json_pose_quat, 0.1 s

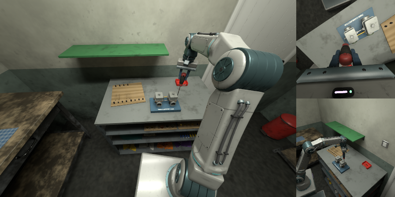R 591 4 290, 1 0 -100, 22 98 0, 31. Camera 3 161 672, 69 9 -72, 13 -99 0
{"arm": {"position": [0.591, 0.004, 0.290], "rotation": [0.006, 0.112, 0.994, 0.000], "gripper": 0.031}}

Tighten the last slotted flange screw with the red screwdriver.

{"arm": {"position": [0.592, 0.005, 0.289], "rotation": [0.006, 0.357, 0.934, -0.001], "gripper": 0.023}}
